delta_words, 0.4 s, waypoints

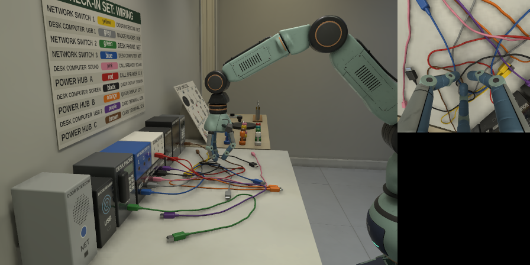R 63 321 1047, 1 100 -1, -98 1 20, 18, tips 0 -17 146, 15 8 146, -15 9 146. Base. Camera 381, 0 22 98, 100 1 0

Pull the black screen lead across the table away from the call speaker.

R left 7 down 35 away 2 cw 1 open 1t500499501i501501501m499500501 B500500500
